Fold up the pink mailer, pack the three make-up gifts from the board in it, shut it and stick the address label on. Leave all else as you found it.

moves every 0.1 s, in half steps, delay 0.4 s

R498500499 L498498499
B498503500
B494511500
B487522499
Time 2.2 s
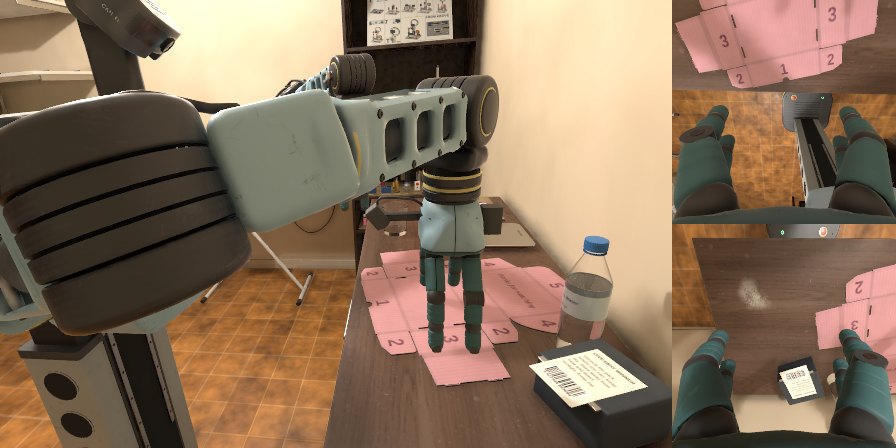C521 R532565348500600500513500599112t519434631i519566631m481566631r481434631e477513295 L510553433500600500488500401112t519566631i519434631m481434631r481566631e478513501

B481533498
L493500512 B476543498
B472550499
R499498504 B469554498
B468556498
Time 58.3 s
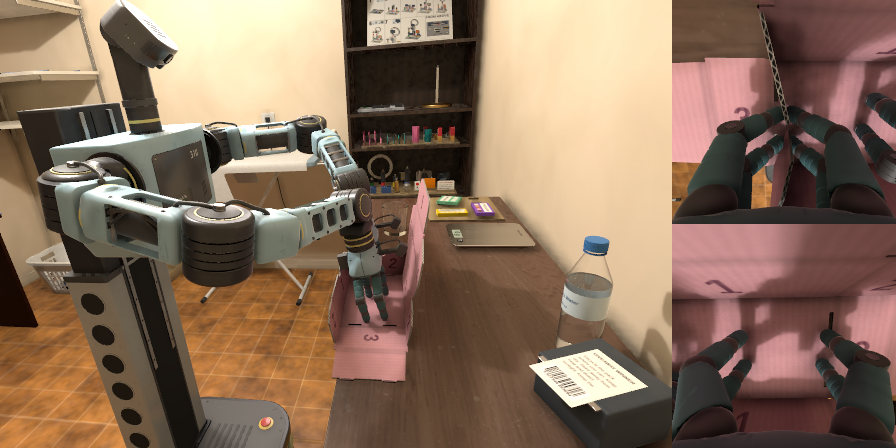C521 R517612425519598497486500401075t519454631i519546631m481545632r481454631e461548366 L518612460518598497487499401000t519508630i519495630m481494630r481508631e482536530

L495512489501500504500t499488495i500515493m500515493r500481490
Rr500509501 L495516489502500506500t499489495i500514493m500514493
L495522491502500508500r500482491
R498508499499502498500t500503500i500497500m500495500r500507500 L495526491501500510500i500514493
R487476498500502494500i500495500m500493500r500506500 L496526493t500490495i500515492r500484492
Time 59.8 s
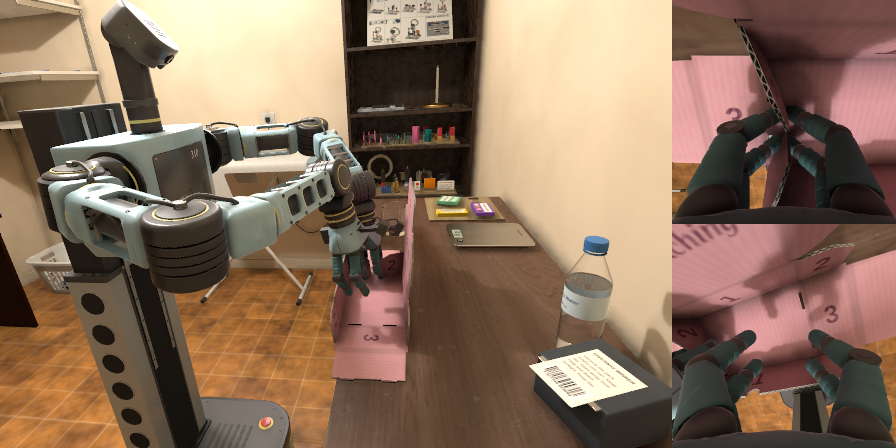C521 R508593419524597505450517415060t519461631i519537631m481537631r481463631e452543351 L518613458512599498487500401000t519508630i519494630m481491630r481505630e483537527

R456508438529584514500t500501500i500499500m500499500r500501500e430502446
R469520438529582519500t500501500e434502453
R486538439528578523500i500502500
R500566450521562523500
R507584462516546518500
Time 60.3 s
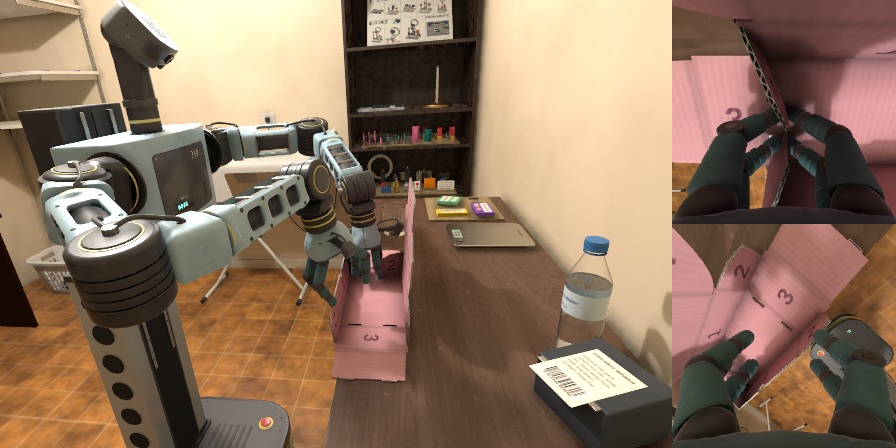C521 R499592407523597513411526462057t519463631i519536631m481536631r481464631e439545338 L518613458512599498486500401000t519508630i519494630m481491630r481505630e483537527

R506570479
R503542491504512505500
hold
hold
hold
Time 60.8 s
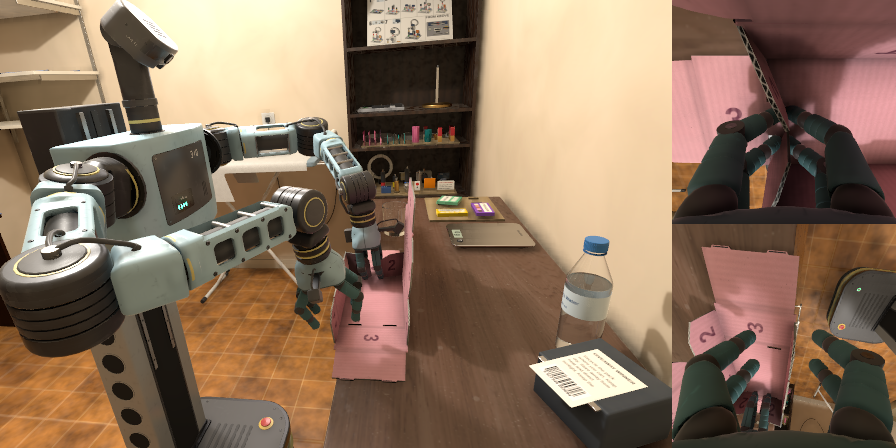C521 R496602397517597519402515510058t519463631i519537631m481537631r481463631e431548334 L518613458512599498487500401000t520508630i519494630m481491630r481505629e483537527

hold
R504500499499500498500
R514502498
R547510496502500506500
R579516499502500514500
R589514517502500520500
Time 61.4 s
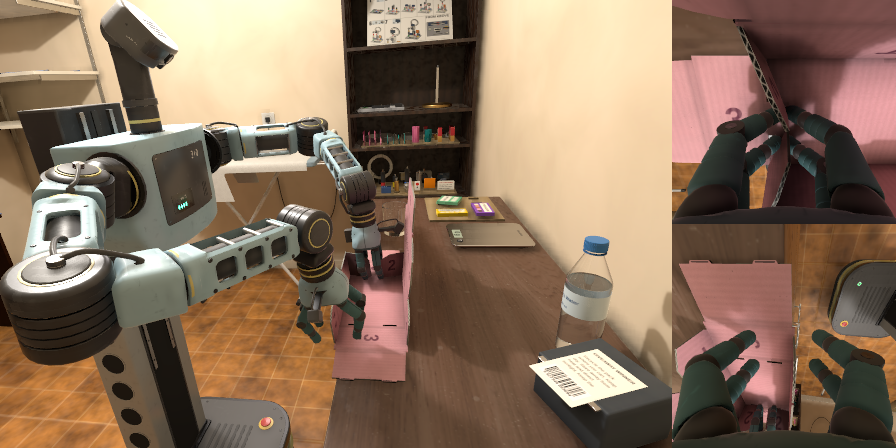C521 R497606396517597519402514513058t519463631i519537631m481537631r481463631e431549334 L518613458512599498487500401000t520508630i519494630m481491630r481505629e483537527

R577506540502500520500
R552500553500500515500
R528500558498500509500
R515500558495500504500m500498501
R508502548
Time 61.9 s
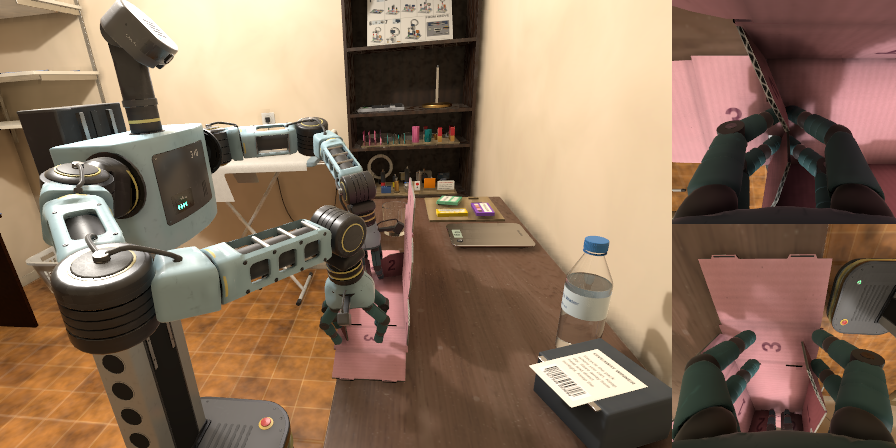C521 R509608398508598521401505513058t519463631i519537631m481539631r481463631e443551342 L518613458512599499487500401000t520508630i519494630m481491630r481505629e483537527

R500502500502500499500
R493504443508502498500
R487504400514502498500
R492504383518500497500
R520504392517500495500m500501499
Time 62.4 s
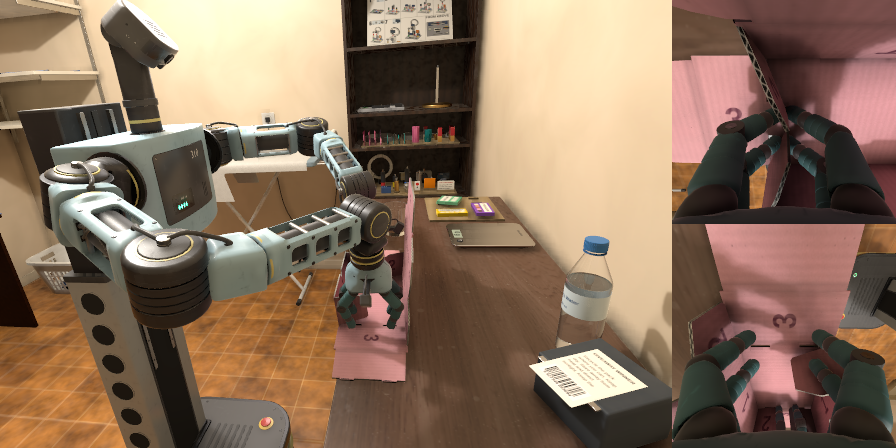C521 R513608407503598519401501512058t519463631i519537631m481537631r481463631e451551350 L518613458512599498487500401000t520508630i519494630m481491630r481505629e483537527

R553504411514500490500
R570506450508500493500
R570510489503500497500
R551508531
R526504553
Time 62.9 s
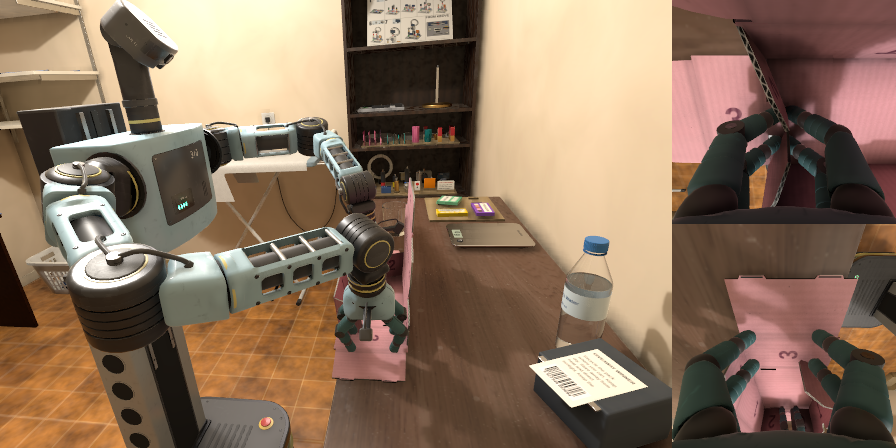C521 R513608389506596529401502513058t519463631i519537631m481537631r481463631e441551342 L518613458512599498487500401000t520508630i519494630m481491630r481505629e483537527

R489498547499500504500
R457492532500500506500t500499500i500501500m500501500r500499500
R434488522498500507500e474488470
R426488526493500506500
R447492545487500506500
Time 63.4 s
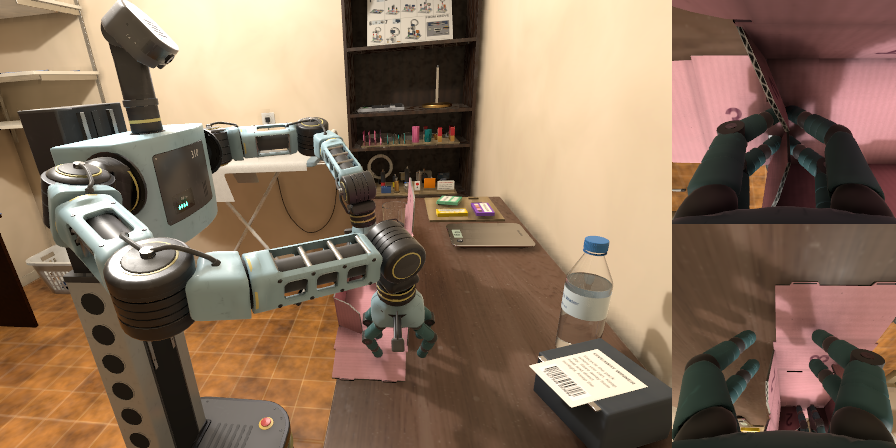C521 R523609391507595531401503513058t519463631i519537631m481537631r481463631e448553348 L518613458512599498487500401000t520508630i519494630m481491630r481505629e483537527

R473496564481500506500r500502500
R496500576476500505500
R507502579476500503500t500497500i500503500m500503500r500499500
R509502579476498503500
R510502574476498503500t500496500i500504500m500505500r500495500
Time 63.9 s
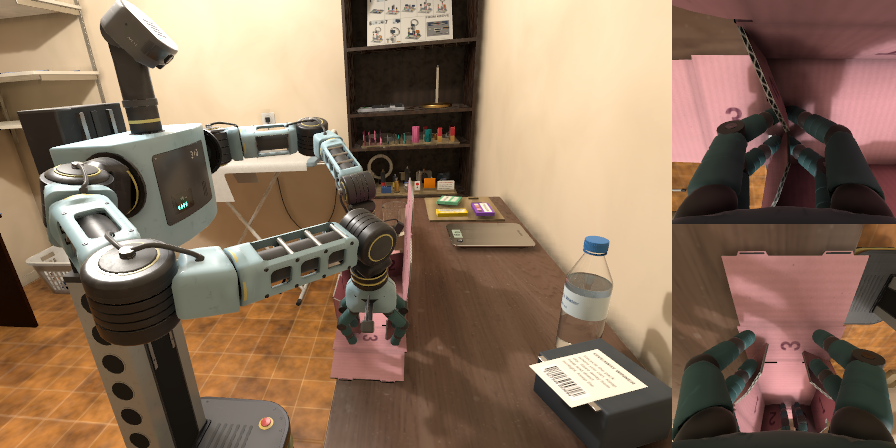C521 R512608398503597525401500513059t519462631i519538631m481538631r481461631e445551345 L518613458512599499486500401000t520508630i519494630m481491630r481505629e483537527

R508502560482500501500m500505501
R507502544486500502500t500497500i500504500m500506500r500494500
R504502528490500501500m500506500r500494500
R503502518i500502500
R501502510496500499500r500496500
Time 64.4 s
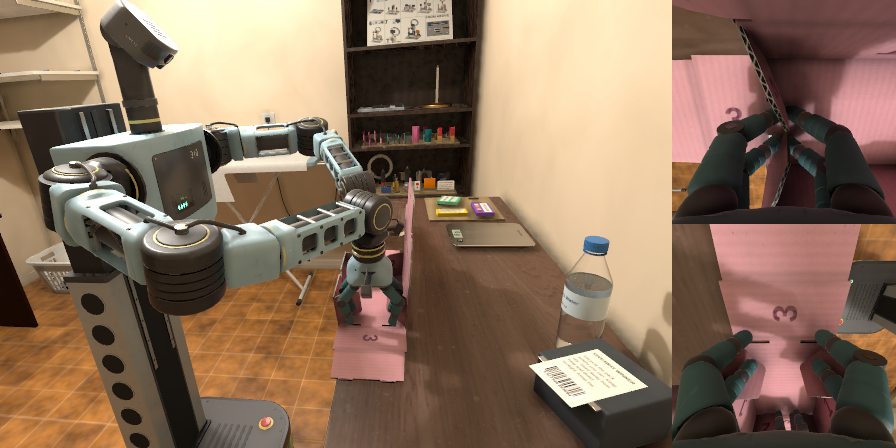C521 R514608412501600509401500513066t519459631i519541631m481541631r481460631e456549357 L518613458512599499486500401000t520508630i519494630m481491630r481505629e483537527

hold
hold
Rm500501500
Rm500500501r500499500
Rr500500499
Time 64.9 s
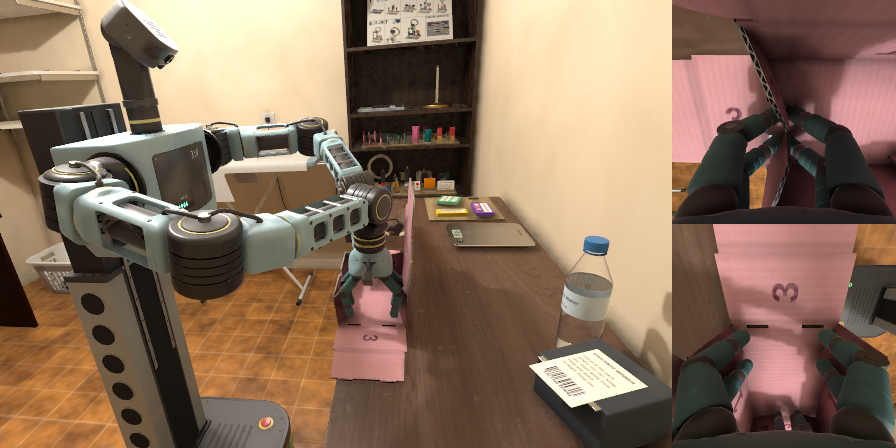C521 R514608416501600504401500513070t519457631i519543631m481546631r481455631e459549361 L518613458512599498486500401000t520508630i519494630m481491630r481505629e483537527

Rm500499500
Rr500501500
Rm500499499
Rm500499499
hold
Rr500501500
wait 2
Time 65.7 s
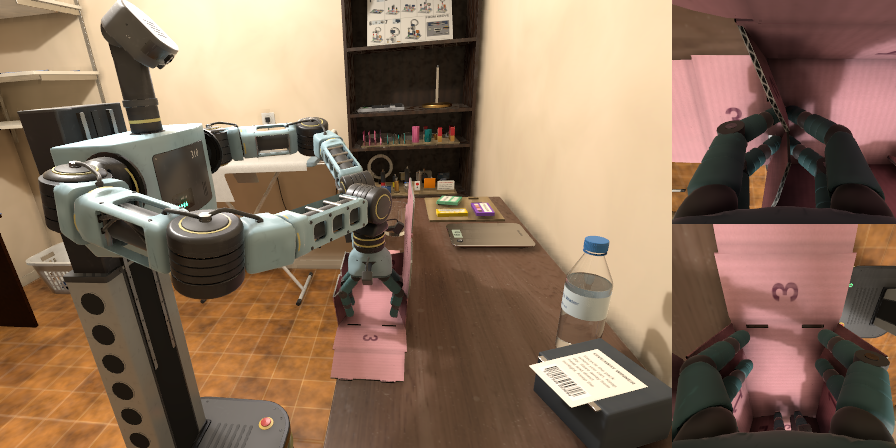C521 R514608416501600504401500513070t519457631i519543631m481543631r481456631e459549361 L518613458512599498486500401000t520508630i519494630m481491630r481505629e483537527

R496498472508500500500t500502500i500497500m500496500r500502500
R493496443516500497500t500506500i500492500m500491500r500508500
R489490416520500490500t500510499i500486499m500485499r500514499
R484482405520496482500t500510500i500487499m500487499r500513499
R470472400512480471500t500498500i500502500m500504500r500498500
R456466402502460464500t500494501i500508501m500510501r500492501
R442474417489436464500t500492500i500510500m500512501r500490500
R432486435478418469500t500497500m500506500r500495500
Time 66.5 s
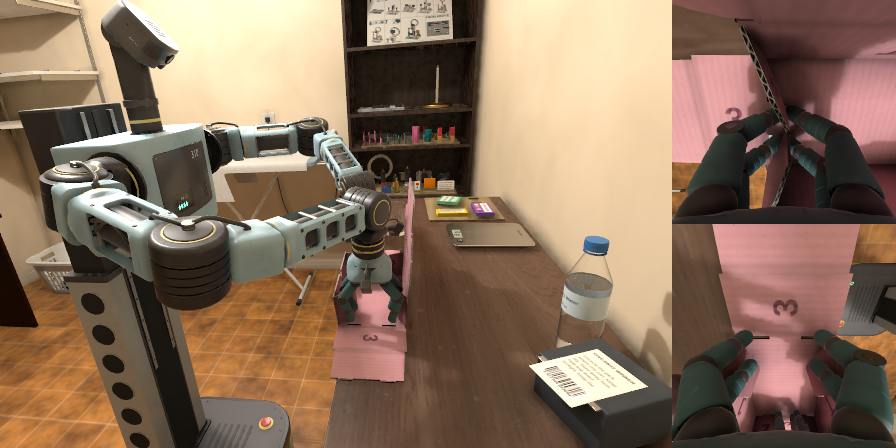C521 R513607410503599510401501513059t519462631i519537631m481536631r481463631e454549354 L518613458512599498486500401000t520508630i519494630m481491629r481505629e483537527

R426496449471408473500t500496500i500506500m500505500r500494500
R425502453470404476500t500495500i500505500m500505500r500494500
R428506455468402478500r500495500
R429512452465402479500
R435524451457404484500
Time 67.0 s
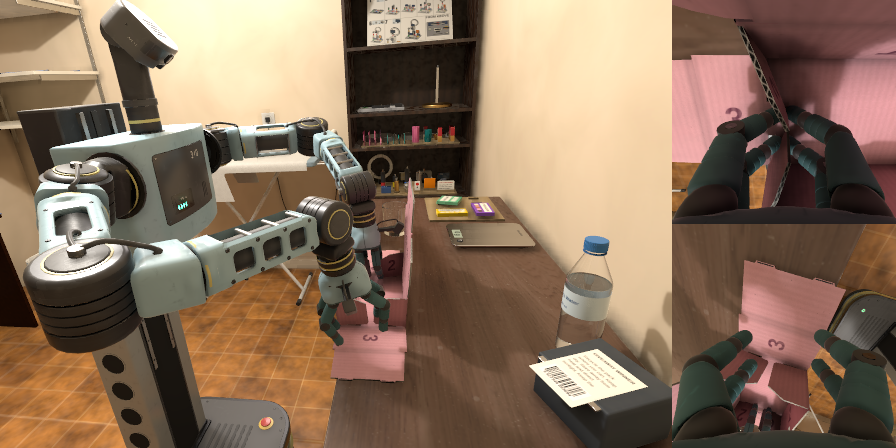C521 R503602391522597514406525476065t519459631i519541631m481541631r481460631e431546334 L518613458512599498486500401000t520508630i519494630m481491630r481505629e483537527

R440538447452408485500i500501500
R447550447448414486500
R455562449447424484500
R474588462456450478500
R493610477466476470500
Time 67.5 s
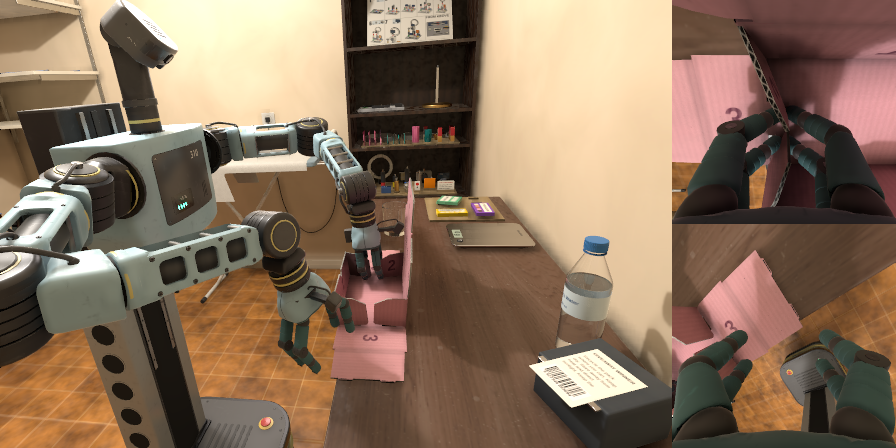C521 R489604381530595507447522418074t519454631i519545631m481545631r481455631e414544327 L518613458512599498486500401000t520508630i519494630m481491630r481505629e483537527

R500592492480492475500
Re512516505
R501520502
hold
hold
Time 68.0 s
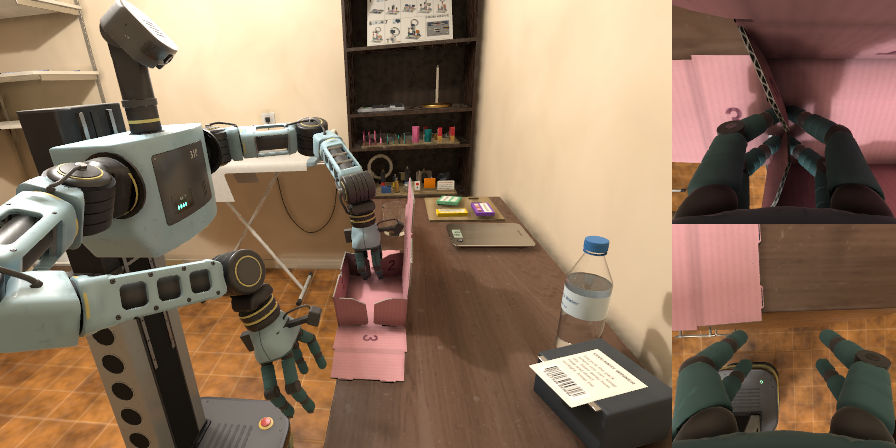C521 R483620372543590491485497401075t519454631i519545631m481545631r481455631e408547327 L518613458512599498486500401000t520508630i519494630m481491630r481505629e483537527

hold
hold
R508502500 Lt499484492i500523486m500526487r500478487
R516502499 Lt499476485i500534474m500536475r500467475
R523500499501500498500 Lt499475485i500535473m500538474r500466474
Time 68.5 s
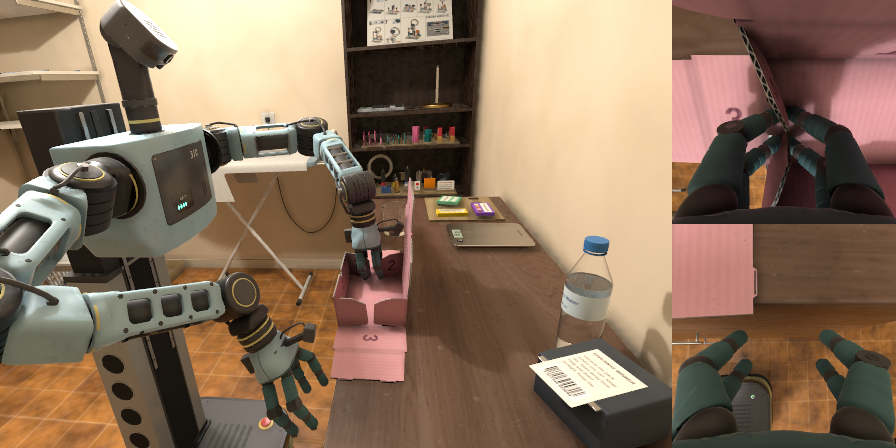C521 R483625372547588488485495401075t519454631i519545631m481545631r481455631e409548327 L518613458512599498486500401000t520508630i519494630m481491630r481505629e483537527

R525496499501500496500
R518474497505498494500 Lt499475485m500537474r500466474
R511448497510494493500
R510426499520488492500
R513418502531482491500
R517428509536478493500
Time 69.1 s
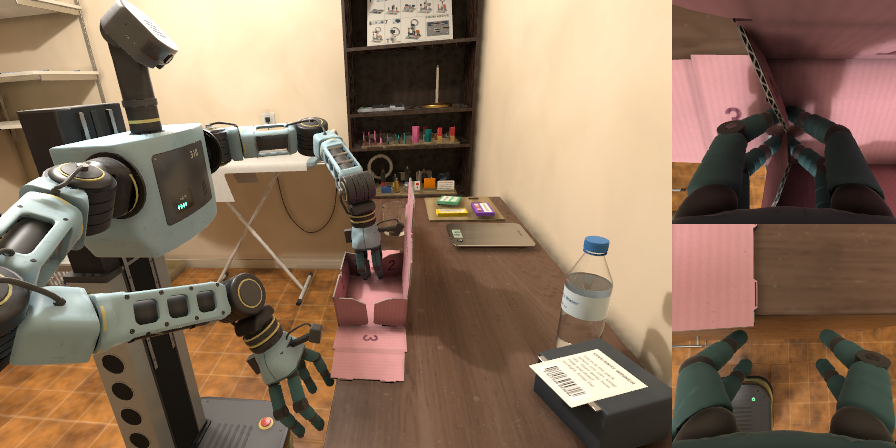C521 R487624372548587489485496401075t519454631i519545631m481545631r481455631e411548327 L518613458512599498487500401000t519507630i519495630m481491629r481505629e483537527

R521440515536478493500
R520452519536478495500
R521456523537478497500
R530450537539478503500t500501500
R540444549540480509500
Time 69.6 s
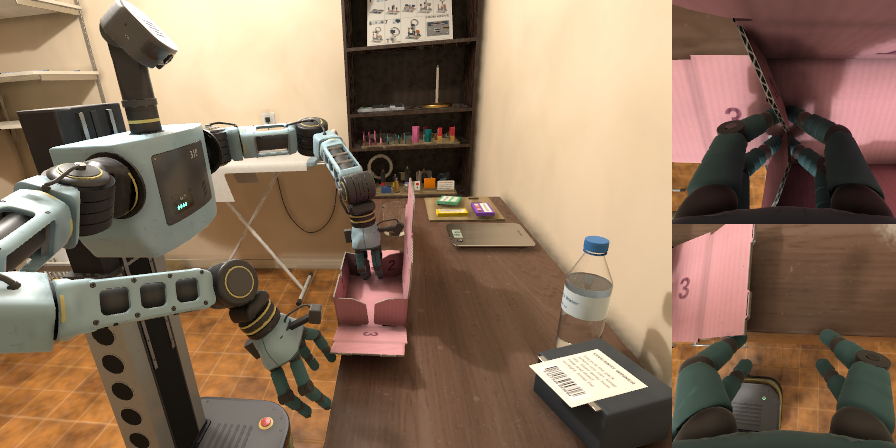C521 R489611373552585508495513401075t518454631i519545631m481545631r481455631e401542325 L518613458512599498487500401000t520507630i519495630m481491629r481505629e483537527

R556438567535486519500
R568438580526490524500t501501500i500499500m500499500r500501500
R577444596516494525500t500505500i500492500m500492500r500508500e626508525
R575456605508498519500t500511499i500483499m500483499r500517499e632506538
R563472604500500513500t500520498i500469495m500469495r500531495e616502540
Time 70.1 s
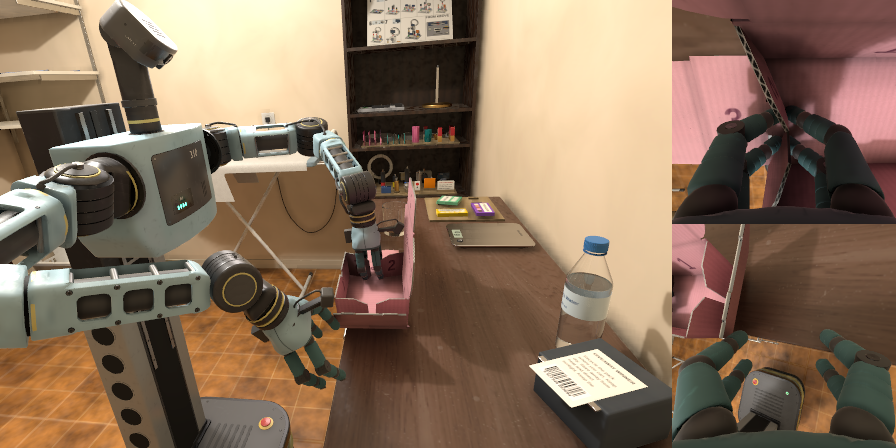C521 R494601380548580536508537408074t518455631i519545631m481545631r481455631e404541325 L518613458512599498487500401000t520507630i519494630m481491629r481505629e483537527

R548486596493504506500t500523496i500466492m500466492r500534492e601496543
R534498586482506503500t500496501i500506501m500506501r500494501e589496544
R524508574473510502500t500489503i500514503m500514503r500486503e583492548
R518520566464514498500t500484503i500519504m500519504e584492556
R515534556459516496500t500496501i500506501m500506501r500490502e577490556
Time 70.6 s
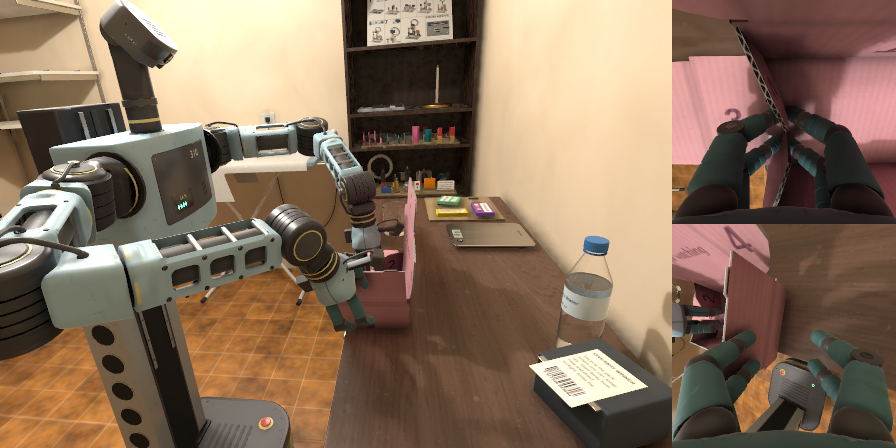C521 R508592399535582545505546411038t518471630i519525630m481525630r481475630e428542332 L518613458512599498487500401000t520507630i519495630m481492629r481505629e483537527

R515548542458518485500t500503500r500489502e567500555 Le503504497
R515556523458518477500i500496500m500496500r500496502
R516554506462518470500t500505500r500500501
R516550497465516467500t500503499i500495499m500495499r500506499
R515546495471516465500t500506498i500491498m500491498r500511498
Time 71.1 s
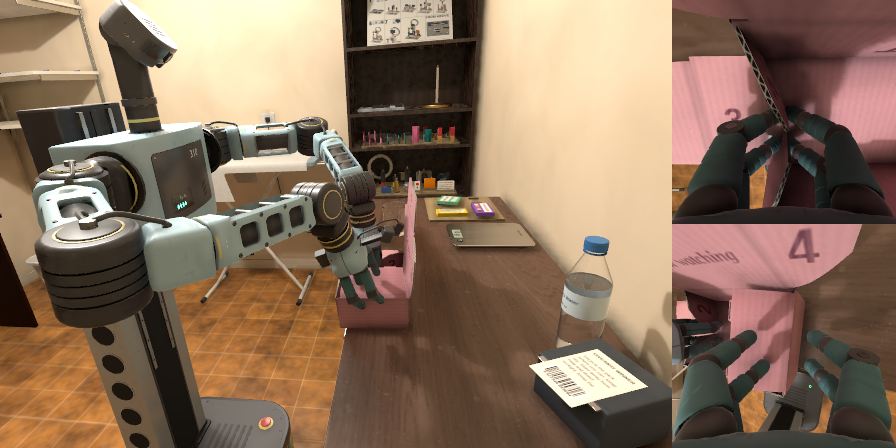C521 R513595412537590524498527404052t518464632i519532631m481532631r481473630e444541342 L518613458512599498487500401000t520507630i519495630m481492629r481505629e483537527

R515542495477514465500t500506498i500491498m500491498r500512498
R511530495484508474500t500505499i500492499r500510499
R506518492491504484500t500504500i500494499m500494499r500508499
R502510491t500504500i500494499m500494499r500508499
R502506491t500505499i500493499m500493499r500509498
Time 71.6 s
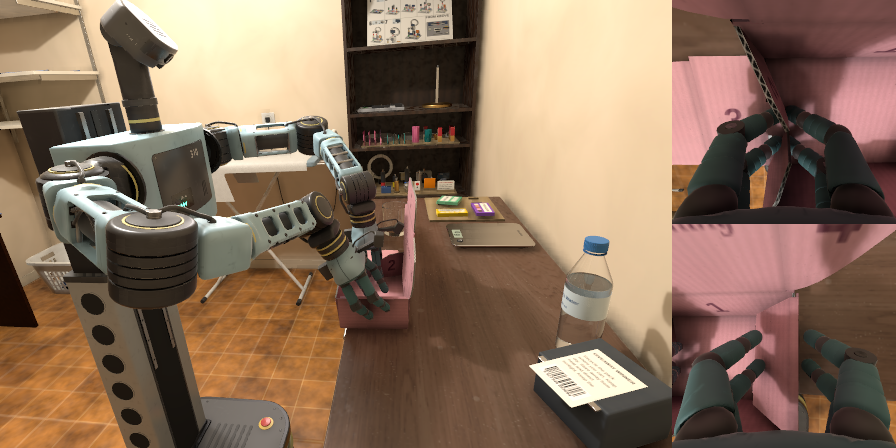C521 R517605413556583497489504401037t518472630i519525630m481525630r481473630e451545349 L518613458512599498487499401000t520507630i519495630m481492629r481505629e483536526

R502502491t500506499i500493499m500492499r500510498
R502500491t500507499i500492498m500492498r500511497
R500498492t500506499i500492497m500491497r500513496
Ri500491497m500491497r500515496
R500498494t500503499i500491497m500491497r500516495
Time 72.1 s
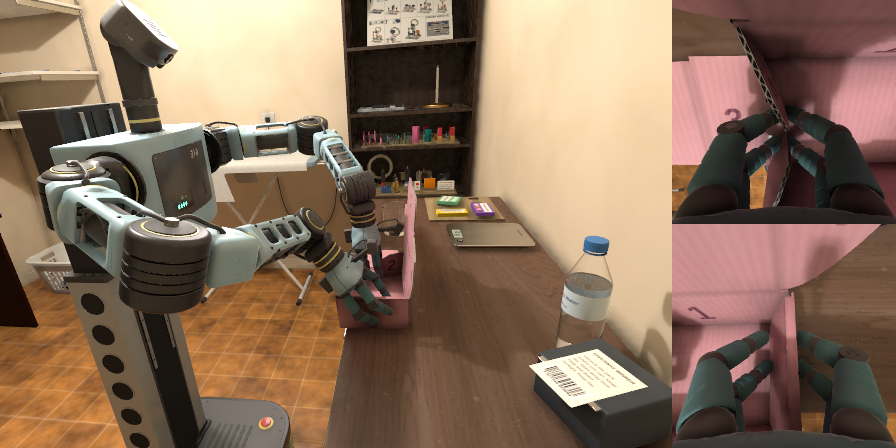C521 R518608411563577492487500401022t518479629i519517629m481517629r481481630e451546349 L518613458512599498487499401000t520507630i519495630m481492629r481505629e483536526

Rt500503499i500490496m500490496r500518494
Rt500504499i500490496m500489496r500519493
Rt500505498i500489495m500489495r500520492
Rt500505498i500488495m500488495r500521492
Rt500505498i500487494m500487494r500521492
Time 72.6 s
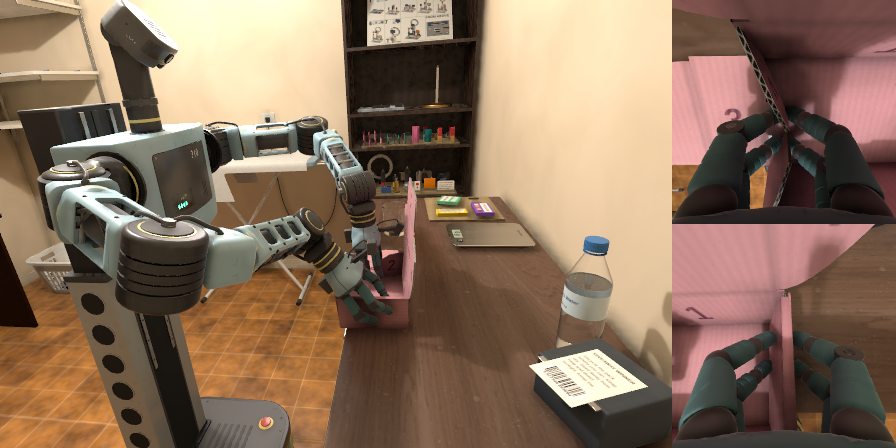C521 R518607411563577492487500401012t518485628i519513629m481514629r481480630e450546349 L518613458511599498487499401000t520507630i519495630m481492629r481505629e483536526

Rt500505498i500486493m500486493r500520492
Rt500506498i500486493m500486493
Rt500506498i500487493m500486493
Rt500511496i500482491m500481491r500519491
Rt500511496i500481491m500480491r500520491
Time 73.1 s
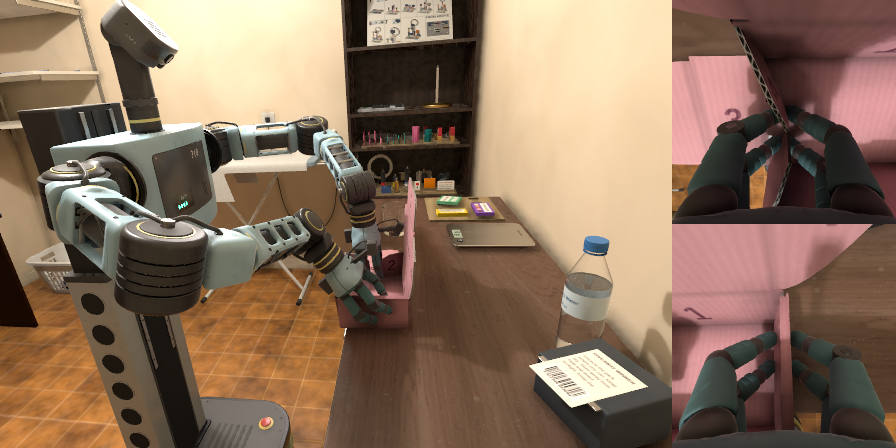C521 R518607410563577491487500401007t518487627i519511628m481511628r481486629e450546349 L518613458511599498487499401000t520507630i519495630m481492629r481505629e483536526

Rt500511496i500480490m500480490r500520490
Rm500479489
R501498502t500511495r500521489
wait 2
R505500496499498490500
R508502491499496482500t500510496i500482490m500481490r500519491
R509508489497496476500t500509497i500484492m500483491r500517492
R508512491496498474500t500507497i500487493m500486493r500515493
R506516492498498478500i500489495m500489495r500513494
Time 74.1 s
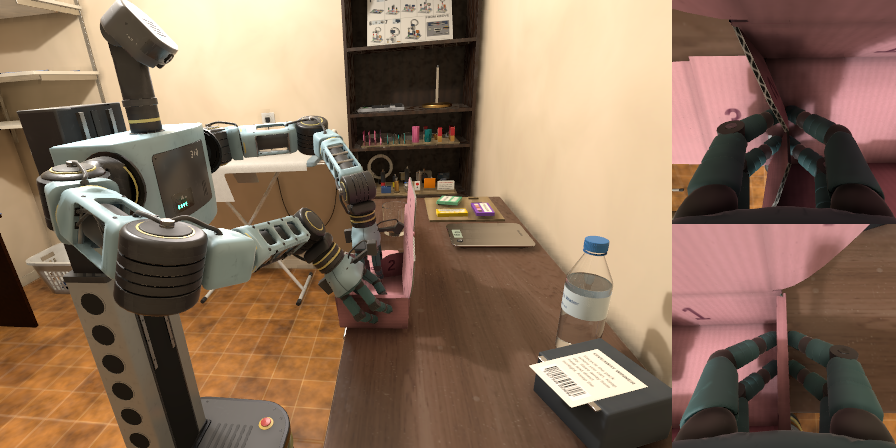C521 R518607410564576491487500401004t518489628i519509628m481509628r481490629e450546348 L518613458511599498487499401000t520507630i519495630m481492629r481505629e483536527

R507522494497500484500t500507497i500491495m500491496r500512495
Rt500507497i500492496m500493497
Ri500493496r500511496
Rt500506498i500493497m500493498
Rm500494498r500510497
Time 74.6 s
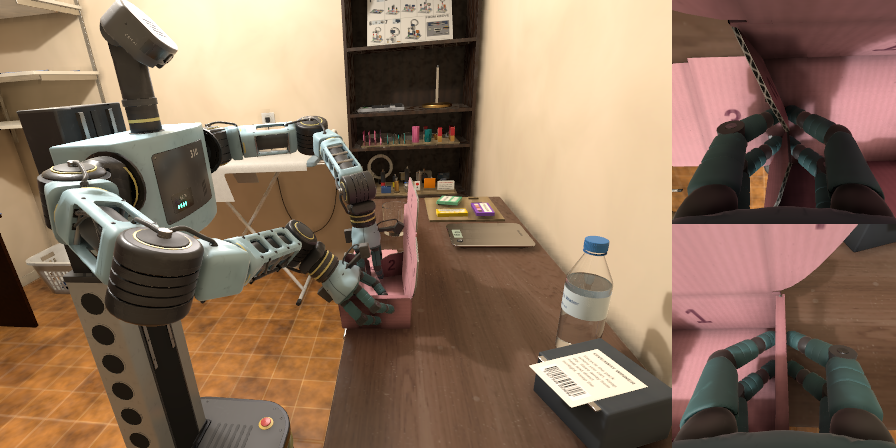C521 R519608410575566492489500401005t518487629i519508628m481508627r481488629e448549347 L518613458512599498488499401000t520507630i519494630m481492629r481505629e483536526

R504516493t500504498m500493497r500513495
Rr500512495
hold
Rt500504499
R503512495t500506498i500491496m500491496r500514494 L496520499501500498500t499487494i500520489m500520490r500481489
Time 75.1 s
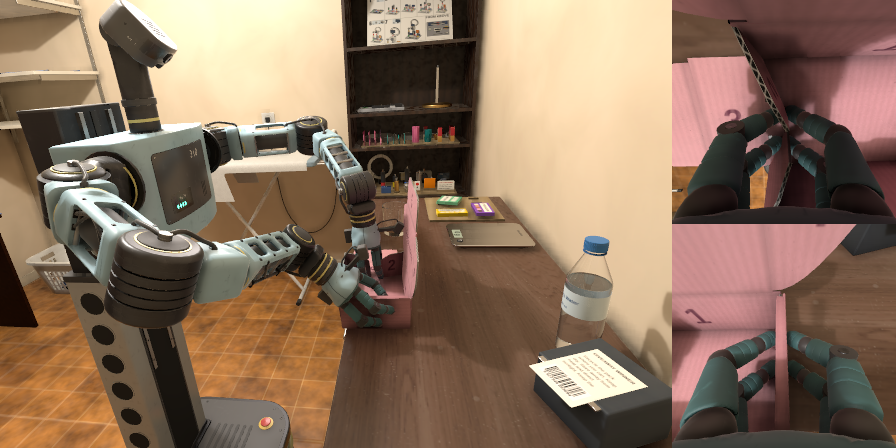C521 R519608410575565492489500401005t519487628i519508628m481508628r481488629e448550347 L518613458512599498488499401000t520507630i519494630m481492629r481505629e483536526

R499506498500500500500r500515494 L496512501501498496500t500499500i500500499m500501500r500500501
R498502501 L498504501502496491500t500502500i500498500m500498500r500502500
Ri500490496m500490496 L498498501499494490500t500504500i500496500m500496500r500504500
L499492504499494490500t500501499i500500499m500499500r500502500
R498504499498500501500i500490495 L499490511499496490500t500502499i500498499m500498500r500503500
L500488515499498490500t499510500i500488500m500488501r500515501
R498504499 L499488517499500490500t499511501i500487501m500485501
L497474518498500488500t499512501i500486501m500486501r500515501
